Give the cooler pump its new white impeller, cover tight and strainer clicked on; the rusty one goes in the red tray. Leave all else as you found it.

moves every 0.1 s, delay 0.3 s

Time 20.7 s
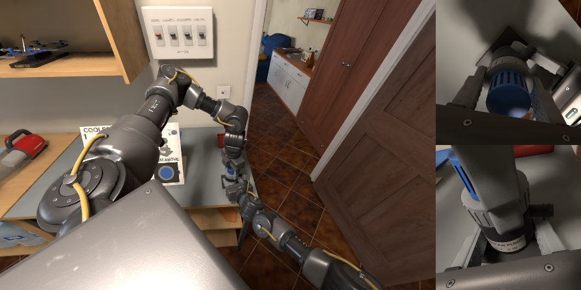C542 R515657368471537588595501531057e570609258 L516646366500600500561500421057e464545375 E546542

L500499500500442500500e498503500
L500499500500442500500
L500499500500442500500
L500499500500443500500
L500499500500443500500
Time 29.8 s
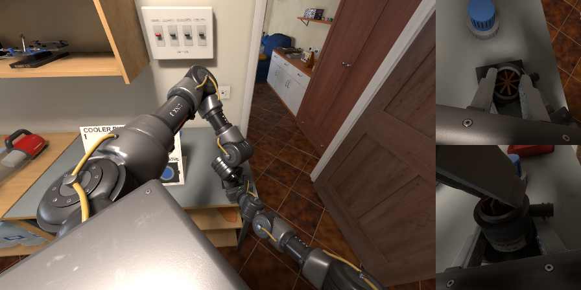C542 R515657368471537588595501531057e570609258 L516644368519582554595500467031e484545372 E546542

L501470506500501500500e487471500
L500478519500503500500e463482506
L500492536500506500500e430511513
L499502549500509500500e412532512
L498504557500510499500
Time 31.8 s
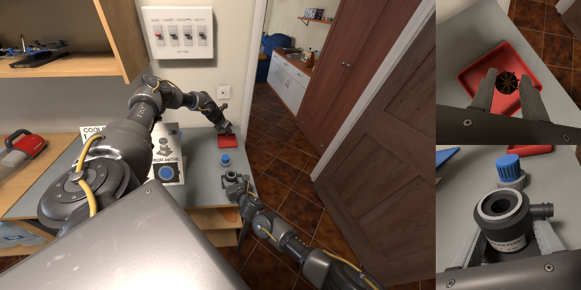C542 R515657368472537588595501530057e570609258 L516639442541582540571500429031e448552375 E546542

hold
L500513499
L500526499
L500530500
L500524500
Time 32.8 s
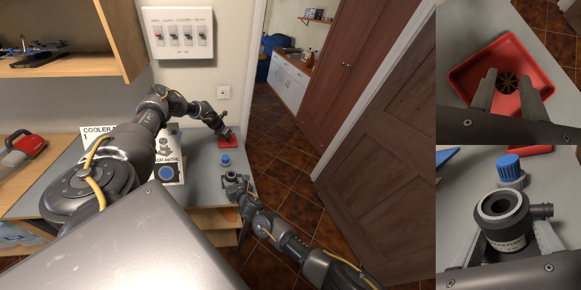C542 R515657368472537588595501530057e570609259 L516651442541582541571500429031e452560375 E546542

hold
hold
hold
L500500500500500500519
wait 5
L500499500
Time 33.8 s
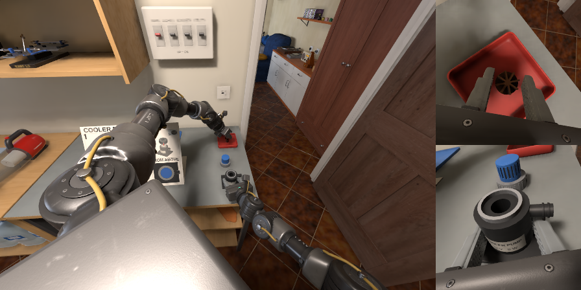C542 R515657368472537588595501530057e570609259 L516651442541582541571500429045e451560375 E546542

L496490501499498500500
L489478502499495500500
L478477503499489500500
L466485504498483500500
L460492506497480500500
L459494506497480500500
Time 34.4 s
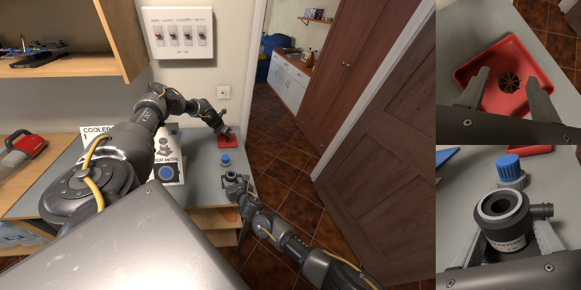C542 R515657368472537588595501530057e570609258 L514647442539582541573499431050e449557375 E546542

L459493506498480500500
L459494505498480500500
L458494505498480500500
L458495504497479500500
L458496503497479501500
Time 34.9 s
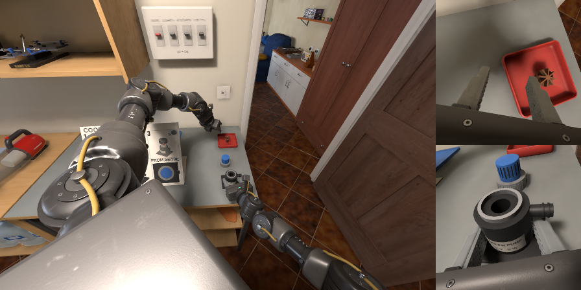C542 R515657368472537588595501530057e570609258 L495641445525584549591497459050e438553373 E546542

L458497502498479501500
L458497502498480500500e492495498
L458498501498480500500e492496497
L459499500497480500500
L458500498497479500500
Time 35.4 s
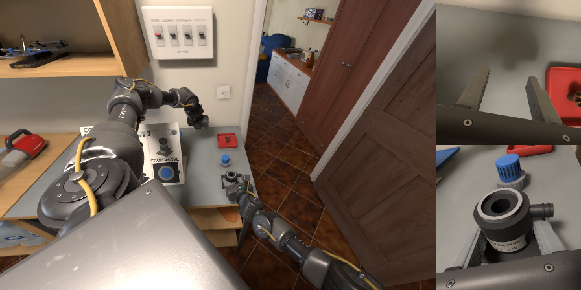C542 R515657368472537588595501530057e570609259 L473639447506586551600496494050e430552371 E546542

L458501497498480500500
L458501496498480501500
L457501495497479501500
L459501494497479500500
L460502493498480500500
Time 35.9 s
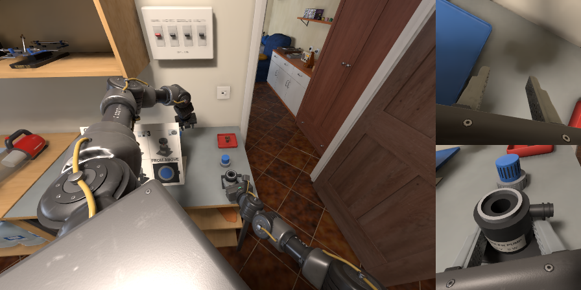C542 R515657368472537588595501530057e570609258 L452639447489588546595496530050e426552370 E546542

L459502493498480500500
L459503492498480500500
L461503492498481500500
L467502492498483501500
L474501494498487501500
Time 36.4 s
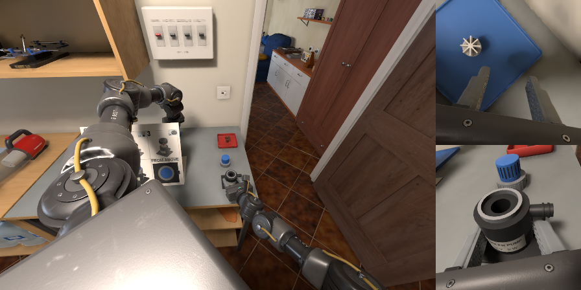C542 R515657368472537588595501530057e570609258 L431640444474590536578498562050e424553369 E546542

L485500496499492500500
hold
hold
L500500500
hold
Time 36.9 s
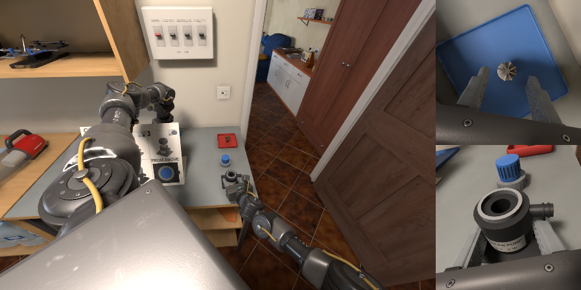C542 R515657368472537588595501530057e570609258 L415641441466591525560500580050e424555369 E546542

L499504501
L496515504
L495524506
L496525505
L499519502
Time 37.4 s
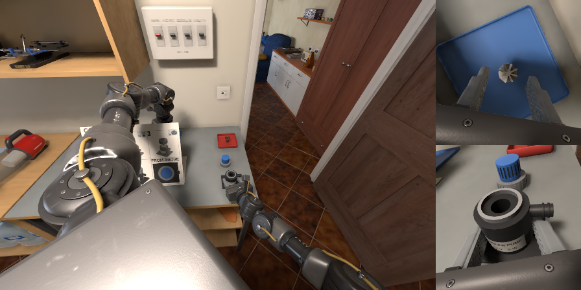C542 R515657368472537588595501530057e570609258 L415642441466591525559500581050e425555369 E546542

L499509500
L500502500500500500500
hold
hold
L500500500500500500476
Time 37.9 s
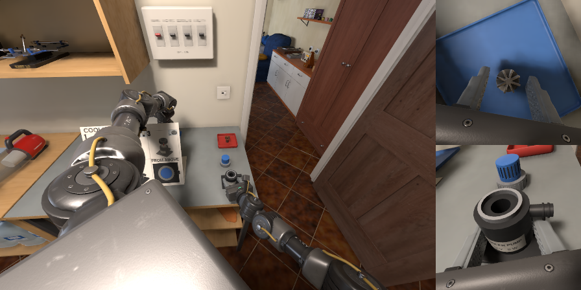C542 R515657368472537588595501530057e570609258 L413651443466591525559500581050e431562371 E546542

hold
hold
hold
L500499500
L504487500500501500494
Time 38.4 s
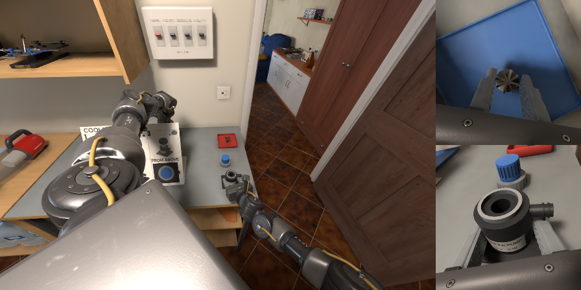C542 R515657368472537588595501530057e570609259 L414651443466591525559500581031e431562371 E546542

L509473500500503500500
L526472499500509500500
L544481499500515500500e495480500
L556488500500519500500e502487502
L559490500500520500500e508490504
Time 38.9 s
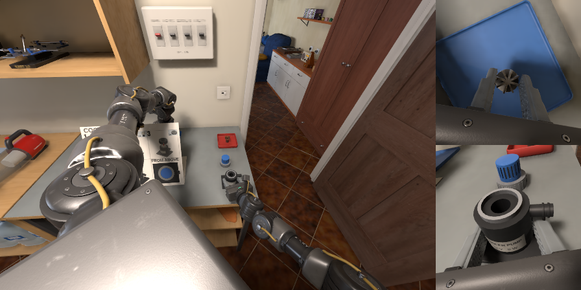C542 R515657368472537588595501530057e570609258 L416645443467591526562500579030e429559370 E546542

L558490498500520500500
L556490495500520500500
L552492491500520500500
L550492487499520500500
L546493481499520499500
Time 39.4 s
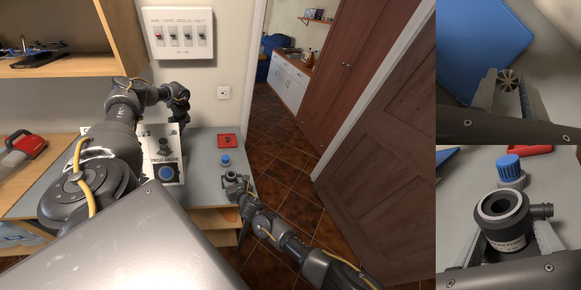C542 R515657368472537588595501530057e570609259 L444638442477590536584500554030e429552371 E546542

L543494476500520499500
L538495470500520499500
L535496466500520500500
L531497461499520500500e492494497
L529498456499520500500
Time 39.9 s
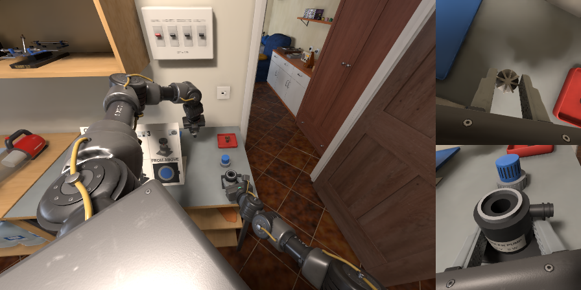C542 R515657368472537588595501530057e570609259 L468635433491591542598500521030e430549371 E546542

L525498451499520500500
L523498448499520500500
L522499446499520499500
L522500446499520499500
L522499446500519500500
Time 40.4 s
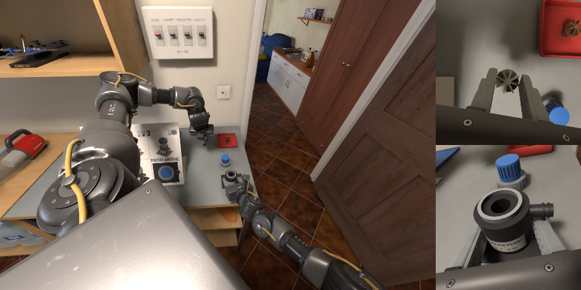C542 R515657368471537588595501531057e570609259 L483633411506591542599501485030e425547370 E546542

L523499446500520500500
L524498445499520500500e514495504
L523498446499520500500
L524498446499520500500
L525500449499519500500
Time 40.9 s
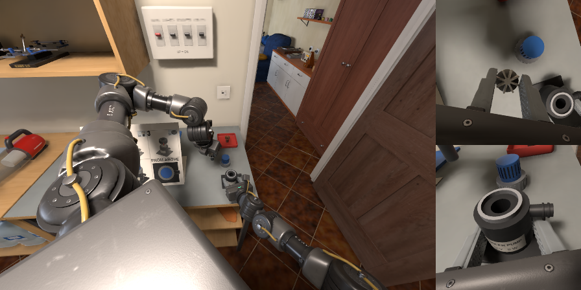C542 R515657369471537588595501531057e570609259 L495632384520590538588501452030e424548369 E546542

L525504466499515500500
L524511486499510500500
L516510499
L506505501
L501500500
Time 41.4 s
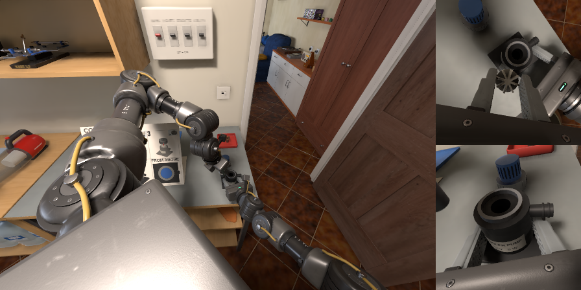C542 R515657369471537588595501531057e569609259 L507633361530591529569500427030e437547373 E546542

L500499499501500500500
hold
L500500500
L502500502
L508500508
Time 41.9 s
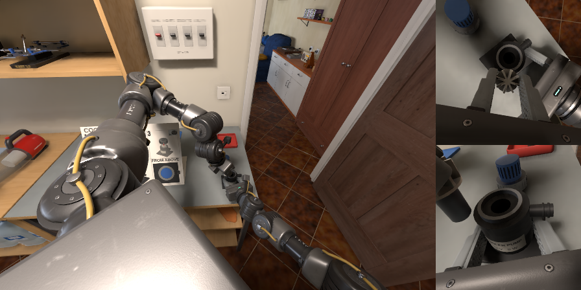C542 R515657368472537588595501530057e570609259 L510635361531591528567500426030e441549374 E546542

L514501513
L517502514
L514503512e508500501
L508505506e506500501
L502506502
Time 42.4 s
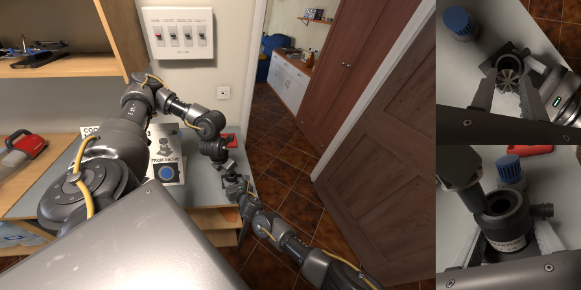C542 R515657368472537588595501530057e570609258 L514635365531591528567500426030e442549374 E546542

L500506500
L500505500
L500503500
hold
hold
